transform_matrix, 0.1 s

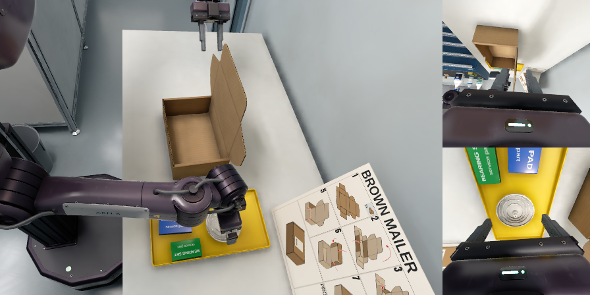R 474 -275 915, 17 0 -99, -2 100 0, 110. L 519 211 1059, 0 -71 -71, 100 1 -1, 40. Base. Camera 309 -473 1589, 25 50 -83, 96 -22 16
right matrix: -0.986 -0.015 0.167 0.474 -0.016 1.000 0.000 -0.275 -0.167 -0.002 -0.986 0.915; gripper: 0.110
left matrix: -0.014 1.000 0.000 0.519 0.705 0.010 -0.709 0.211 -0.709 -0.010 -0.705 1.059; gripper: 0.040
base: 0.000 0.000 0.000

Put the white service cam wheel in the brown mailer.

right matrix: -0.986 -0.015 0.166 0.477 -0.015 1.000 0.000 -0.276 -0.166 -0.002 -0.986 0.913
left matrix: -0.015 1.000 -0.001 0.522 0.706 0.010 -0.708 0.210 -0.708 -0.012 -0.706 1.059
